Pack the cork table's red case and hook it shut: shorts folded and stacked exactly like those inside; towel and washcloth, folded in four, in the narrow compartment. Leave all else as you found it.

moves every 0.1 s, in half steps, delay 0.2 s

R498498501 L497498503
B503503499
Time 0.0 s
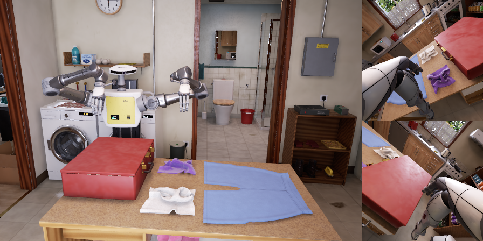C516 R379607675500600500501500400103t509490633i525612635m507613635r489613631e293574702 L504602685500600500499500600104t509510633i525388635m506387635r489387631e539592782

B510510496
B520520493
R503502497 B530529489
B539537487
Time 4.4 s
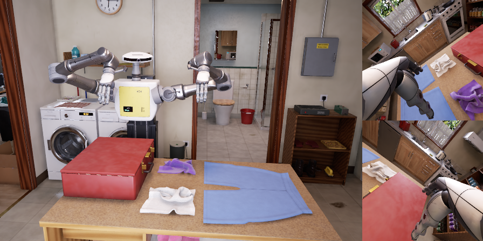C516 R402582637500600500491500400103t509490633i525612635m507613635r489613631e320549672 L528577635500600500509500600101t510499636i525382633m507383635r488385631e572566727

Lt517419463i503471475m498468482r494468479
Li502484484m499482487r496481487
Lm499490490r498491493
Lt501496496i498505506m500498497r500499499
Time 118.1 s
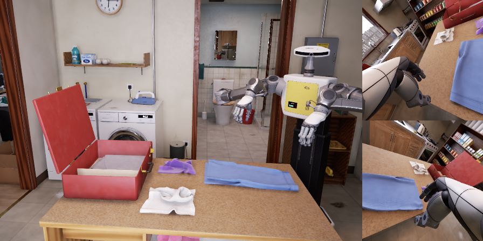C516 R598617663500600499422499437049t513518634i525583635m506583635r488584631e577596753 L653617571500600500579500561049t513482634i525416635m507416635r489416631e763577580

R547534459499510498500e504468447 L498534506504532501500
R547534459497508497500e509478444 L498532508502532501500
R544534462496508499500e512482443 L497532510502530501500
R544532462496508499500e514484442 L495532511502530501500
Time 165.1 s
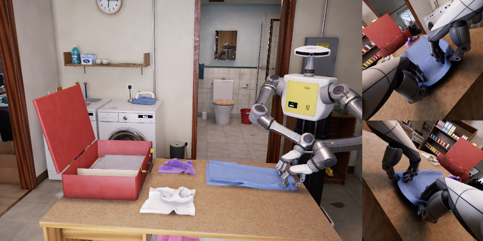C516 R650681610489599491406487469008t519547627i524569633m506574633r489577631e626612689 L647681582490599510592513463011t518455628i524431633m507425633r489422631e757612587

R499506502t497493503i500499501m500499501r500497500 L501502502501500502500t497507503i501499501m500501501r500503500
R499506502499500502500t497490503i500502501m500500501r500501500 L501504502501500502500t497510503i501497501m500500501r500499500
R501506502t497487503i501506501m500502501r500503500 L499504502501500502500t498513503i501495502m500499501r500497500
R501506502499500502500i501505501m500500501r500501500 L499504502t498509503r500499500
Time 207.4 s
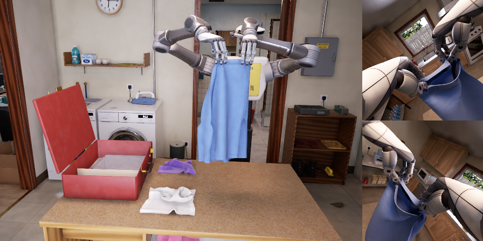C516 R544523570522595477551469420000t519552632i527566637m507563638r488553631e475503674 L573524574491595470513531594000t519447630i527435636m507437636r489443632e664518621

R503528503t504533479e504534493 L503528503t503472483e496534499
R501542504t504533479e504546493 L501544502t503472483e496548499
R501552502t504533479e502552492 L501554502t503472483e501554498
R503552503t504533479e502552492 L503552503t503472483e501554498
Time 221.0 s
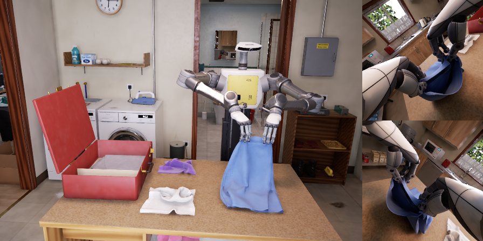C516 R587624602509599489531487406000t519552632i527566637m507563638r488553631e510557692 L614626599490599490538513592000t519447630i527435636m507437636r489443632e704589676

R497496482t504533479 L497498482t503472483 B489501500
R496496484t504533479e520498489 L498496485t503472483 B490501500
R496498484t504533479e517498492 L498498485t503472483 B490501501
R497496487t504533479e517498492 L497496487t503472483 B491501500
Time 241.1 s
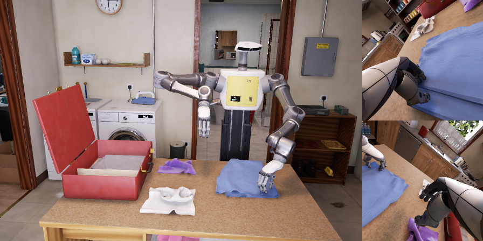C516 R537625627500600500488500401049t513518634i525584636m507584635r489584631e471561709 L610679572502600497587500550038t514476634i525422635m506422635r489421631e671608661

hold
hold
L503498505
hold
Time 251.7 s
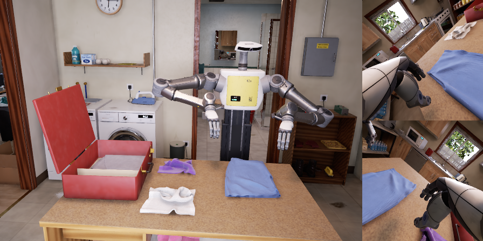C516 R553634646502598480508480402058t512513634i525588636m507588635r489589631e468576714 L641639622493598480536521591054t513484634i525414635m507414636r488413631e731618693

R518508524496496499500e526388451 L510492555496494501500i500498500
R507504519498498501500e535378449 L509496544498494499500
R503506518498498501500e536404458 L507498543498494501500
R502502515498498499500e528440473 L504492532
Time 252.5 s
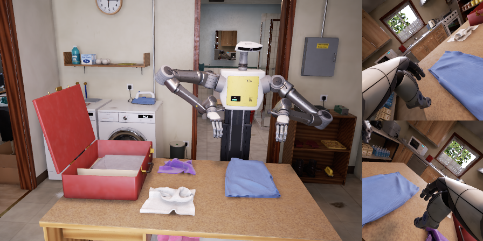C516 R557637653503596474511474404058t512513634i525588636m507588635r489589631e476553703 L644637638492596475529526592059t512487634i525411635m507412636r488411631e735623702

hold
hold
R501496504e508488494 L500500500
Re508488494
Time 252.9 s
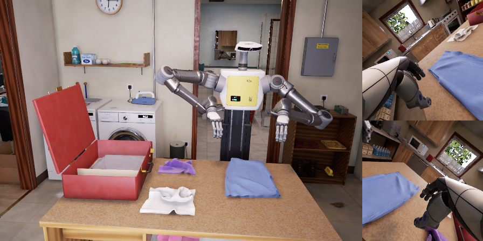C516 R557637653503597474511474404058t512513634i525588636m507588635r489589631e476553703 L644637638492597475529526592059t512487634i525411635m507412636r488411631e735623702

hold
L499500502
hold
R505502504t500499500i500501500m500501500r500501500e510496488 L496502507t500501500i500499500m499499500
R525516515494500500500e544490448 L487514525496500501500
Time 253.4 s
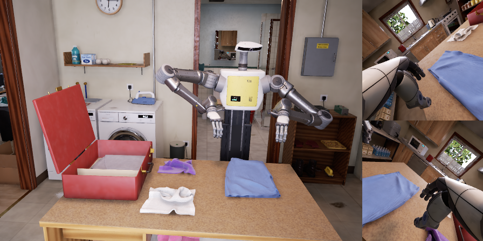C516 R557637653503597474511474404058t512513634i525588636m507588635r489589631e476552702 L644638638492597475529526592059t512487634i525411635m507412636r488411631e735624702

R544530527490500499500t500498500i500502500m500502500r500502500e578490412 L476530543489498503500t500502500m500498500r500499500
R555538534488498499500e596506400 L473540553489498503500i500499500
R557538534488500499500t500498500i500502500r500502500e587540412 L470540554489500503500t500502500i500498500m500498500r500498500
R555538534488500499500m500501500e558590441 L469538554489500503500
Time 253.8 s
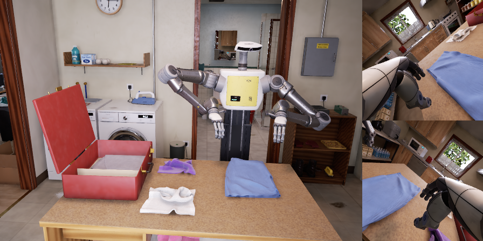C516 R563641656504595470511469405061t512512634i525590636m507590635r489591631e489551688 L640642643491595471528531591061t512488634i525410635m506410636r488410631e731632707

R553540533488500499500t500498500m500502500e532626465 L466538555488500505500m500498500r500498500
R553540533488500499500i500501500r500501500e521640483 L466538555489500503500t500501500
R553540533488500499500t500498500i500502500r500502500e524644496 L469538554489500503500t500502500i500498500m500498500r500498500
R553540533488500499500m500501500e527642507 L469538554489500503500m500499500
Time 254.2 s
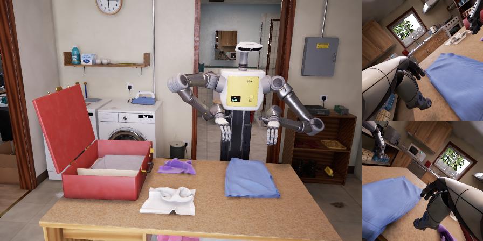C516 R574649662505592462511461408065t512510634i525591636m507592635r489592631e498573679 L634649653489592463527539588065t512489634i525409635m506408636r488408631e726642717

R553542533488498499500m500501500e526638520 L471540552488500505500t500502500m500499500
R549540534488498499500t500499500i500501500m500501500e525630530 L473540551488500505500m500499500
R540542534486500498500e522622539 L478542550486500505500
R530544535480500497500e520612547 L485544546482500505500
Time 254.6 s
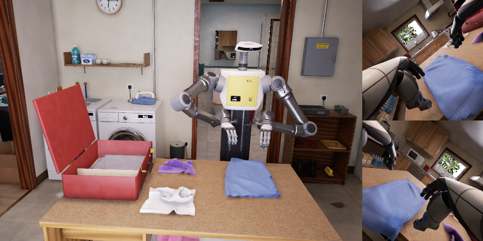C516 R585657669505589454511454412067t512509634i525593636m507593635r489594631e504602683 L627657664487588455525547585068t512491634i525407635m506407635r488406631e722650730

R519548536474500497500e514602554 L492546543478502506500
R510550540472500496500e509590558 L499550541475502508500
R503552540474500497500e503580563 L503550540475500508500
R503552540474498497500e501574565 L504552538475500510500
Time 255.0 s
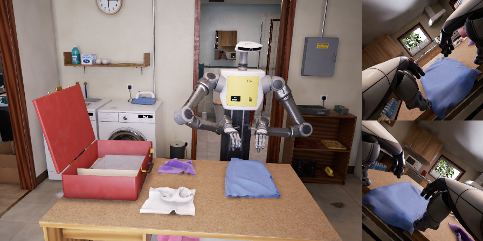C516 R591666675506581442510441420068t512508634i525594636m507593635r489594631e508624693 L625666672484581443524559577069t512492634i525407635m506406635r488406631e724652743

R502552538474498497500e502568567 L504552538475502510500
R502552538474500495500e504562568 L504552537475502508500
R502546536476500496500e505552564 L505546535478502506500
R502528523484500498500e503532540 L502528523486500505500
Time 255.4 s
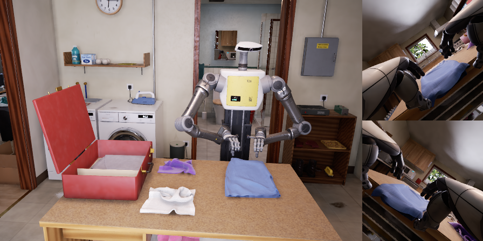C516 R591677683508568428509427432068t512508634i525594636m507593635r489594631e508638707 L625677680479568430520573565069t512492634i525407635m506406635r488406631e725651751

R500510508 L500510508
hold
hold
hold
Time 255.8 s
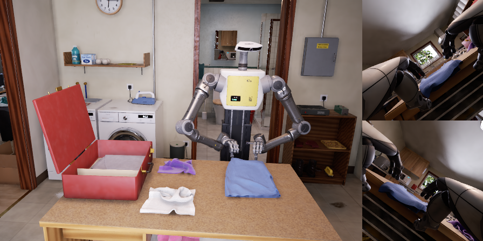C516 R592681686509561421508421440068t512508634i525594636m507593635r489594631e509642712 L625682683478561424518579559069t512492634i525407635m506406635r488406631e725652751

hold
hold
L499496502
hold
L499498502
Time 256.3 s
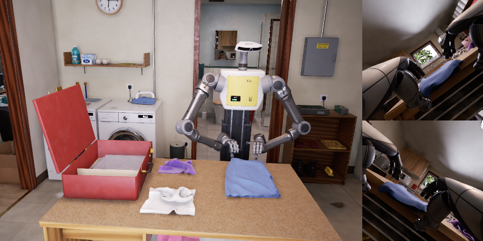C516 R592681686509561422508421439068t512508634i525594636m507593635r489594631e509642712 L625681683478562424518579559069t512492634i525407635m506406635r488406631e725652751

hold
Rt500499500m500501500r500501500 Li500499500r500499500
R501502496i500501500m500502500r500502500 L499502498500502500500t500501500i500498500m500499500r500498500
R503508488500498500500m500501500r500501500e495500505 L499508489i500499500r500499500
R505512483t500498500i500502500m500502500r500502500e493502509 L499512481500502500500t500502500i500498500m500498500r500498500
R503512480500498500500t500499500i500501500m500501500r500501500e493502510 L498512479500502500500t500501500i500499500m500499500r500499500
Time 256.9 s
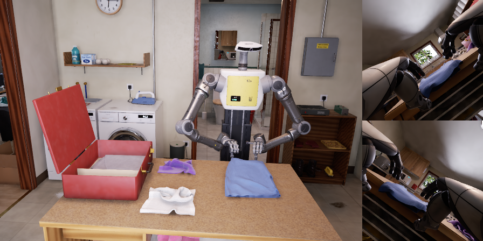C516 R592682685510561422508421439070t512508634i525594636m507595635r489595631e509642713 L625682682477562425518579559070t512492634i525406635m506406635r488405631e725652751

R505512481500498500500t500497500i500503500m500503500r500503500e493502509 L497512481500504500500t500503500i500497500m500497500r500497500
R505512481500496500500t500499500i500501500m500501500r500501500e493502509 L498512483t500501500i500499500m500499500r500499500
R505512483t500497500i500503500m500503500r500503500 L498514483500502500500t500503500i500497500m500497500r500497500
R503512480 L497512481500502500500
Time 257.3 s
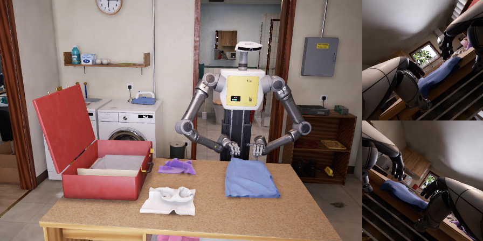C516 R593685681511562422509421439074t511506634i525596636m507597635r489597631e508643715 L625685678475562425519579559075t511494634i525403636m507404635r488403631e725652747

R502510478500498500500 L498508479
R500504477 L498504477500502500500
R499500475 L497502474
R497498474 L497500474
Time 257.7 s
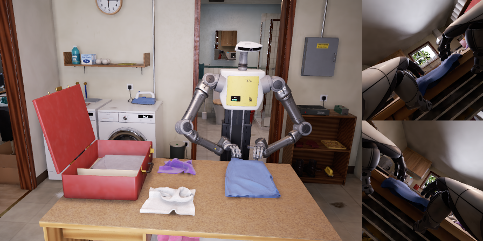C516 R594687676512562422510421439078t511504634i525599636m507599635r488599631e508642713 L624687674475562425520579558079t511496634i525401636m507401635r488401631e724652743

R497500474 L497500474
R497500474 L497498474
R497500474e500488484 L497498474
R497498474e501488482 L499500475
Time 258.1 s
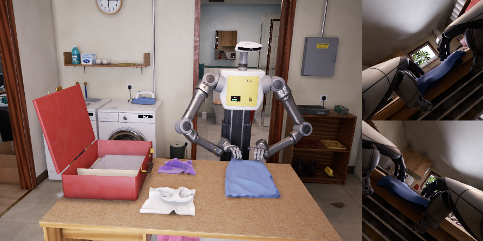C516 R593688671512562422510421439078t511504634i525599636m507599635r488599631e507641712 L624688668474562426520579558079t511496634i525401636m507401635r488401631e723652740

R499498481 L499500481
hold
hold
hold
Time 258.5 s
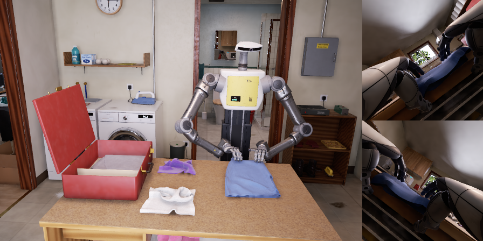C516 R593688666512562422510421439078t511504634i525599636m507599635r488599631e507639709 L623688663474562426520579558079t511496634i525401636m507401635r488401631e722652738

Rt500499500r500499500 Lt500501500r501501500
Rt500502500i500498500m500497500r500497500 L499498502r501503500
R499498504t500507500i499497500m500498500r500495500 L499498504t500488500i499506500m500504499r500506500
Rt500500499i499500500r500499500 L500496506t501471498i499515500m500508499
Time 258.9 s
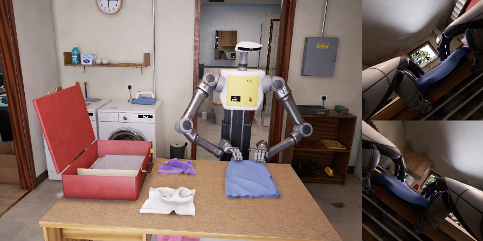C516 R593687666512562422510421439078t511504634i525598636m507598635r488598631e507639709 L623688663474562426520579558079t511497634i525401636m507401635r489402631e722652738

R500496506t500501500i500498500m500497500r500497500 Lt503457492i498524498m500513498r500503500
Rt500503500i500496500m500495500r500496500 L501496504t503463489i499525496m500516498r500505500
R501496504t501505500m500495500r500495500 L499496504t501478492i499518496m500515498r500506500
R501496504i500496500m500495500r500496500 Lt499492497i500509498m500506500
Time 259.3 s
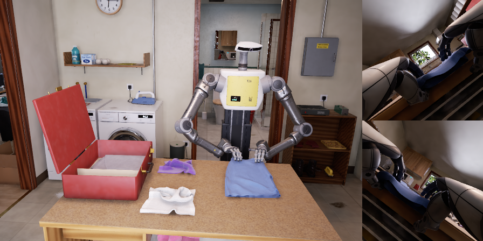C516 R593687667512562422510421439071t511507634i525595636m507594635r489594631e507639709 L624687664474562426520579558030t516464631i524420635m507415633r489408631e722652738

R500496506t501504500i500496500m500495500r500495500 L500494506t498504501i500502500m500502501r500505500
R498496506501500498500t501505500i500496500m500495500 L500496508t497517502i501493501m500495502r500502500
Ri500496500m500495500r500496500 L500496508t498514502i501498501m500500501r500506500
R501498504t501504500i500495500m500496500r500496500 L500498506t498512502i501495501m500498501r500502500
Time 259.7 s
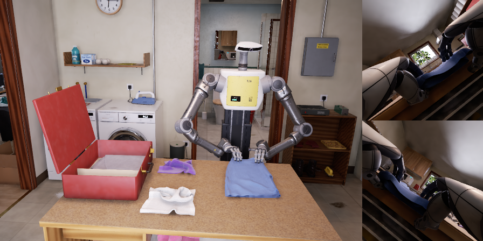C516 R593687667512562422510421439061t512512634i525590636m507589635r489588631e507639710 L623687664474561425520579558031t516467632i524422634m507419634r489414631e722652738

R501498504t501504500i500495500m500496500r500496500 L501496504t500502500i500501500m500502500r500503500
R501496504t501504500i500495500m500496500r500496500
R499496504t501504500i500495500m500496500r500496500 L501496504t500497500
R500496506t501504500i500495500m500496500r500496500 L500498506t500500501r500504500
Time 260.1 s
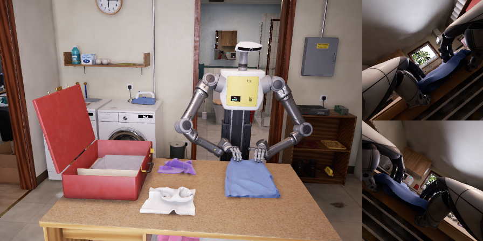C516 R593686668513562422509421439050t513518634i525584636m507583635r489584631e507640710 L624686665474562426520579558047t513481634i525418635m507418635r489417631e723652739

Ri500495500m500496500r500496500 L500496506t501487498i500507499m500504499r500506500
R501496504t500503501i500496500m500496500r500496500 Lt502472493i499516497m500509498
R499494504t500503501i500495500m500496500r500496500 L499496504t504459485i498524494m499513497r500504500
R499494504t501504500m500496500r500496500 L499496504t503468486i498521494m499513497r500505500
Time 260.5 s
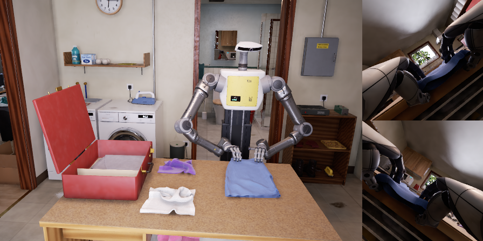C516 R593686668513562422509421439039t514522634i525578636m507577635r489578631e507640710 L624686666474562426520579558025t516466632i525426634m507423634r489423631e723652740

R499494504t501506500i500496500m500496500r500496500 L500496506t500483492i498519494m500511497r500507500
R501496504t501508498i500495499m500498499r500495500 L502498507t499491496i499517495m500509498r500506500
R501494504t502523493i499486496m500493497r500494500 L502498507t499490496i499518495m500509498r500505500
R501494504t504536486i498479493m499489496r500494500 L500498506500500500500t499491497i499517495r500504500
